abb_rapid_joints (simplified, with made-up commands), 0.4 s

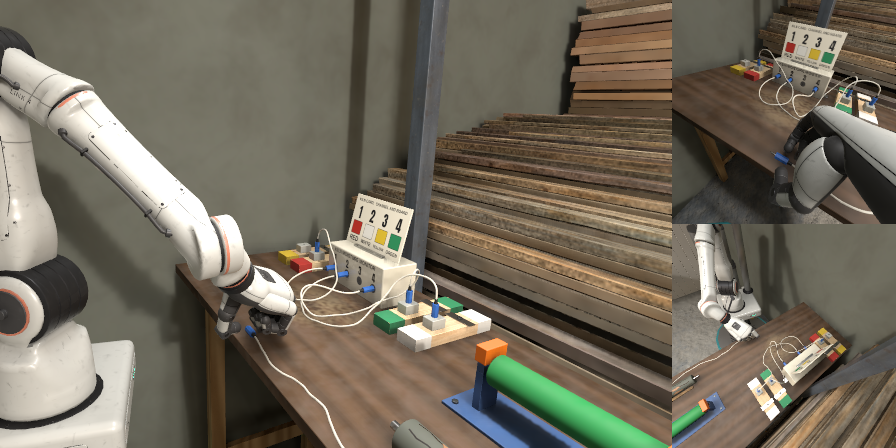R joints 26 -12 145 41 62 -96, 399 41 16, -15 38 -91, 92 39 1, 16, tips 24 41 155, 24 93 157, 8 61 105, -14 57 94, -31 55 84. Torso joints 398. Base. Camera 266 -809 443, 33 91 -24, 94 -33 5
MoveAbsJ [26.0,-12.3,144.7,40.7,62.5,-96.3], v10, fine, tool0;
g_MoveTo 15.6;
Set_thumb [24.1,40.5,154.6];
Set_index [24.1,93.4,156.9];
Set_middle [8.4,61.5,105.3];
Set_ring [-14.0,57.1,93.8];
Set_little [-30.6,55.3,84.4];
Set_torso [397.7];
Set_base [0.0,0.0,0.0];

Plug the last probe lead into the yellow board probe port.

MoveAbsJ [24.9,-10.3,144.0,41.7,61.5,-96.9], v30, fine, tool0;
g_MoveTo 10.5;
Set_thumb [24.2,44.5,152.6];
Set_index [25.3,87.1,154.2];
Set_middle [9.4,61.5,100.3];
Set_ring [-13.7,57.0,89.6];
Set_little [-29.6,56.3,80.4];
Set_base [0.1,0.1,0.0];
